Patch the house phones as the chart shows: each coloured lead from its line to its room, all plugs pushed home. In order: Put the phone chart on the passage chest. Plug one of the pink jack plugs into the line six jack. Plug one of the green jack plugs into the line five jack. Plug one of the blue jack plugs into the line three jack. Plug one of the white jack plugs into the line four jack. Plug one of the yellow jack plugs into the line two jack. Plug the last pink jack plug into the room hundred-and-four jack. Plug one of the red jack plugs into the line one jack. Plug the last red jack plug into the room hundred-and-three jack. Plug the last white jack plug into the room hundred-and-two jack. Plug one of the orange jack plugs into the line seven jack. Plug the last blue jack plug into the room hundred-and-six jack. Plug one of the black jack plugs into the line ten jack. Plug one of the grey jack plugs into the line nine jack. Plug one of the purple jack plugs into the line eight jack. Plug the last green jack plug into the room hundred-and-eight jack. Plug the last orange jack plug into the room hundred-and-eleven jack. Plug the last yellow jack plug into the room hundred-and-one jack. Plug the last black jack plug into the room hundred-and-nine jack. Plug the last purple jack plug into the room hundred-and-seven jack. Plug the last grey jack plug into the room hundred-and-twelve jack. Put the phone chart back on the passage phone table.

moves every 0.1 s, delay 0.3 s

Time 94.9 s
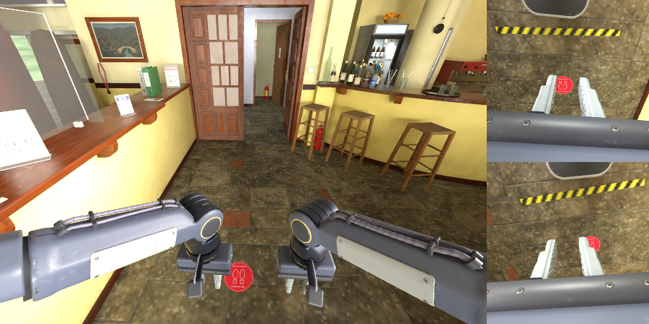C531 R531627307500600500400500506029e573541247 L479627310500600500400500506028e426542259 E504531

B577501499
B575501499
B574501499
B572501500
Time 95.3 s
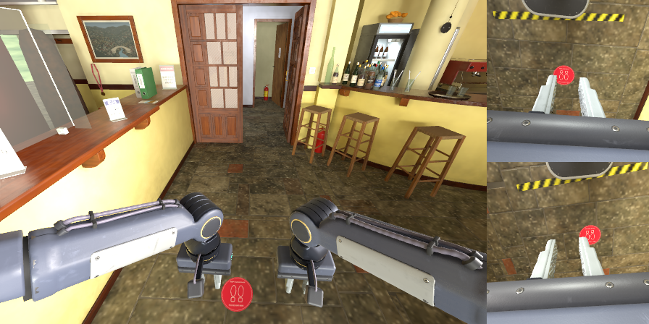C531 R531627307500600500400500506029e572541243 L479627310500600500400500506028e426542255 E504531

B571501499
B569500499
B565500499
B564501500
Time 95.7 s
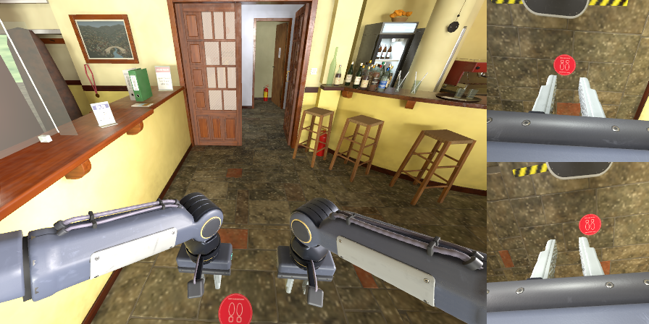C531 R531627308500600500400500506029e573541244 L479627311500600500400500506028e426542255 E504531

B561501499
B558501499
B554500499
B552500500
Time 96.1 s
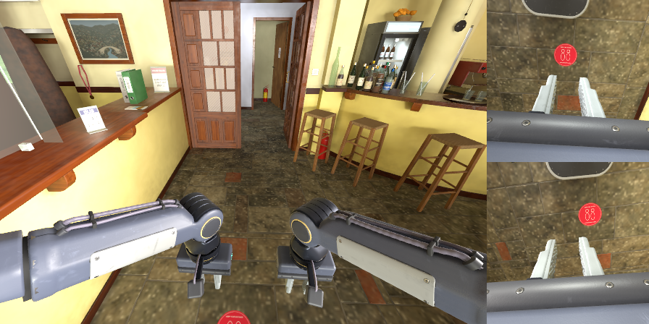C531 R531627307500600500400500506029e573541244 L479627310500600500400500506028e426542256 E504531

B549500500
B546501500
B543501499
B539501499
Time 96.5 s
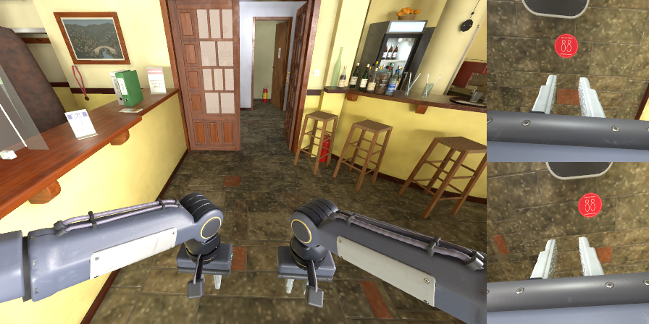C531 R531627307500600500400500506029e573541247 L479627310500600500400500506028e426542259 E504531

B536500499
B533500500
B530500500
B527500500
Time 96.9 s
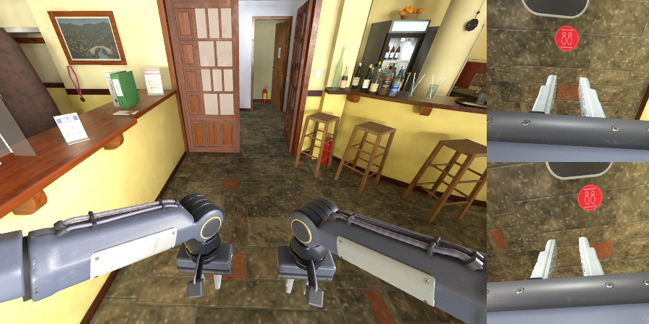C531 R531627307500600500400500506029e573541247 L479627310500600500400500506028e426542259 E504531

B522500500
B518500500
B514500500
B511500500
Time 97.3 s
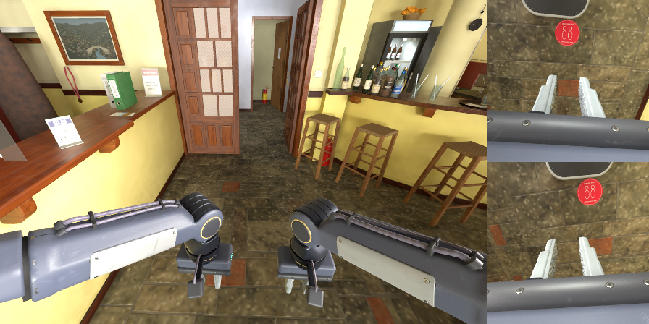C531 R531627307500600500400500506029e573541246 L479627310500600500400500506028e426542257 E504531

B507501500
hold
B502500500
B504500500
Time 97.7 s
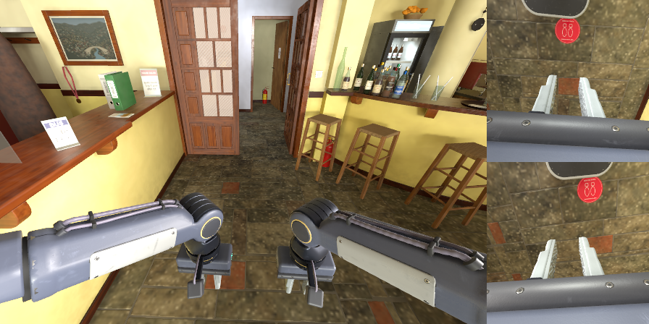C531 R531627307500600500400500506029e573541247 L479627310500600500400500506028e426542259 E504531

B508500500
B512500500
B517500500
B520500500
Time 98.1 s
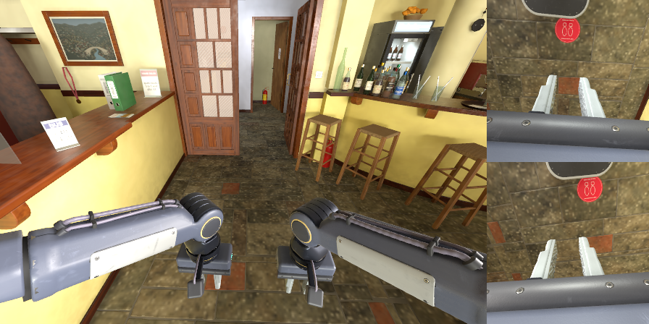C531 R531627308500600500400500506029e573541247 L479627311500600500400500506028e426542259 E504531

B524500500
B527500500
B531500500
B535500500
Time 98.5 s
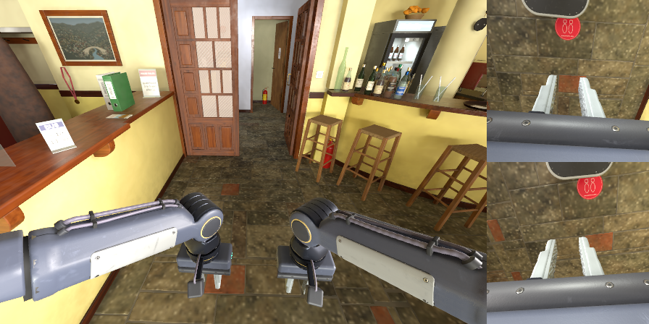C531 R531627308500600500400500507029e573541246 L479627311500600500400500506028e426542258 E504531

B538501500
B542501500
B545501500
B547500500
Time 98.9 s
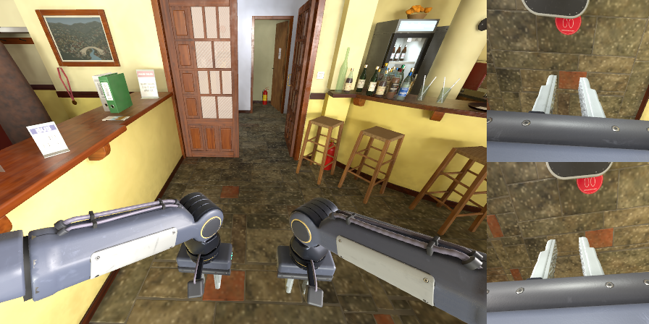C531 R531627308500600500400500506029e573541246 L479627311500600500400500506028e426542257 E504531

B550500500
B554500500
B557501500
B560501500
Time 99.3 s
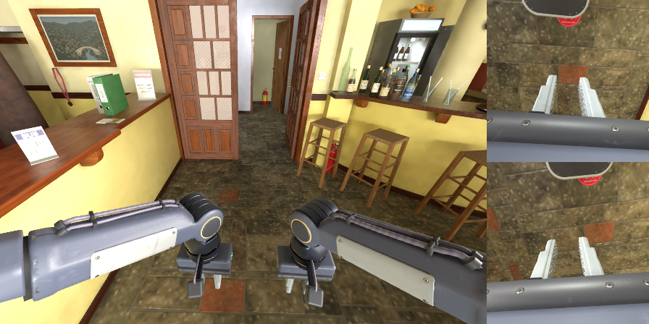C531 R531627308500600500400500506029e573541248 L479627311500600500400500506028e426542259 E504531

B563501500
B565500500
B567500500
B568501500
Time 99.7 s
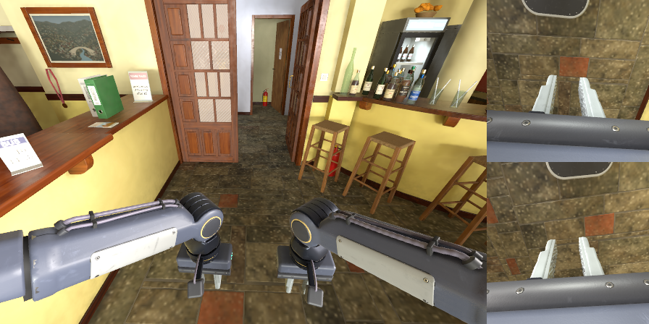C531 R531627308500600500400500506029e573541248 L479627311500600500400500506028e426542259 E504531

B570501500
B574501500
B574501500
B574501500
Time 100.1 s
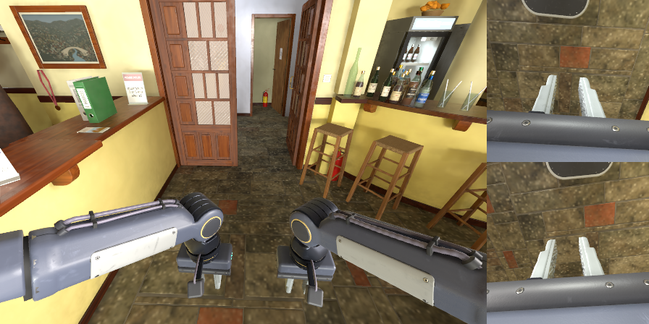C531 R531627308500600500400500506029e572541244 L479627311500600500400500506028e426542256 E504531

B578501500
B577501500
B579501500
B580500500
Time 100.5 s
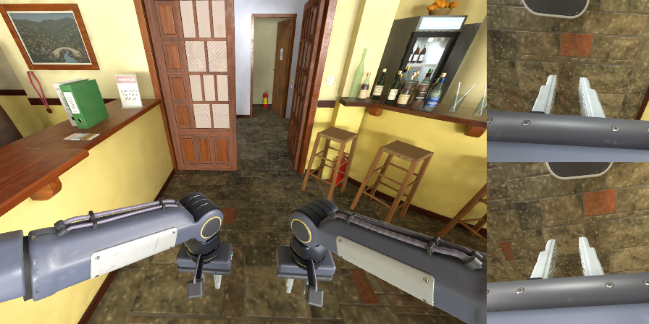C531 R531627308500600500400500506029e573541244 L479627311500600500400500506028e426542255 E504531

B579500500
B582501500
B581501500
B580501500
